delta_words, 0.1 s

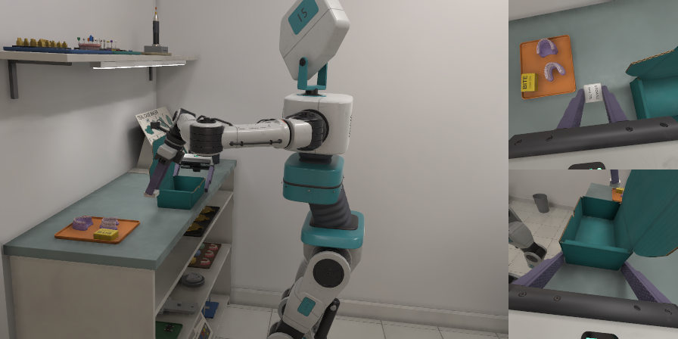R -238 526 1817, -9 56 -83, -99 0 11, 128. L -317 443 1489, -41 91 6, 15 0 99, 39. Base. Camera 547, 1 24 97, 100 -4 0

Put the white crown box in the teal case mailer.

R right 0 tipaway 0 L right 31 away 44 ccw 1 tipright 1 close 39 B500500500
